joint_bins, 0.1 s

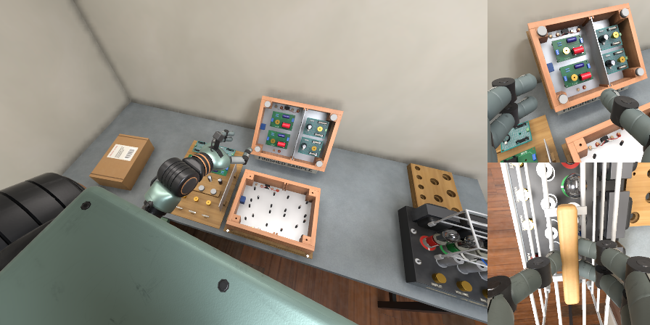R joints 45 45 57 33 -105 -32, 539 -609 1108, 5 0 -100, 99 14 5, 9, tips 0 -13 144, 12 14 146, -12 14 146. L joints -26 16 140 14 -44 85, 472 218 1121, 90 -20 -38, -25 -96 -10, 59, tips 0 39 146, 12 -37 147, -12 -37 147. Torso joints 859. Base. Camera 119 29 1608, 50 25 -83, 43 -90 0

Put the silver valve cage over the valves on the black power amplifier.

126 127 125 127 133 127 0 128 128 128 128 128 128 128 128 128 128 128 128 128 128 128 120 128 128 128 128 128 128 128 128 128 128 128 128 128
